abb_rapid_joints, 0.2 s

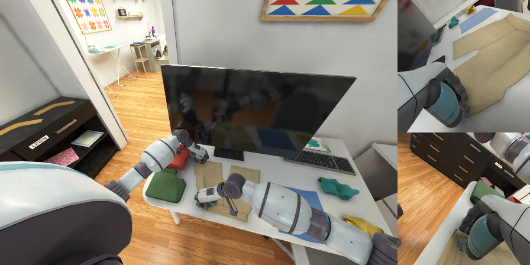R joints 55 30 -92 107 67 -47 -33, 358 113 295, 0 0 -100, -27 96 0, 16, tips 22 43 151, 30 78 154, 6 81 154. L joints 21 32 -15 88 65 -74 -60, 598 267 294, 0 0 -100, -37 93 0, 12, tips 22 -46 150, 30 -75 152, 6 -81 152. Torso joints 569. Base. Head 25 43. Camera 101 35 1079, 66 31 -68, 43 -90 0
T_ROB_R: MoveAbsJ [54.8,29.6,-92.1,107.3,67.3,-47.3,-32.8], vmax, fine, tool0;
T_ROB_R: g_MoveTo 15.7;
T_ROB_R: Set_thumb [22.0,43.3,151.0];
T_ROB_R: Set_index [30.1,78.0,153.6];
T_ROB_R: Set_middle [6.2,80.8,154.0];
T_ROB_L: MoveAbsJ [20.9,31.5,-15.2,87.9,65.1,-74.3,-59.8], vmax, fine, tool0;
T_ROB_L: g_MoveTo 11.8;
T_ROB_L: Set_thumb [22.2,-45.6,149.7];
T_ROB_L: Set_index [29.7,-75.0,152.0];
T_ROB_L: Set_middle [6.1,-80.6,152.4];
Set_torso [568.7];
Set_base [0.0,0.0,0.0];
Set_head [25.3,42.8];

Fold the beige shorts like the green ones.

T_ROB_R: MoveAbsJ [54.8,29.6,-92.1,107.0,67.4,-47.2,-33.0], vmax, fine, tool0;
T_ROB_R: g_MoveTo 31.1;
T_ROB_R: Set_thumb [21.0,30.8,153.5];
T_ROB_R: Set_index [30.0,83.0,154.2];
T_ROB_R: Set_middle [6.2,82.7,154.5];
T_ROB_L: MoveAbsJ [21.1,31.5,-15.4,87.6,64.8,-74.3,-59.7], vmax, fine, tool0;
T_ROB_L: g_MoveTo 10.4;
T_ROB_L: Set_thumb [22.8,-49.4,149.4];
T_ROB_L: Set_index [29.7,-72.7,152.0];
T_ROB_L: Set_middle [6.1,-79.2,152.9];
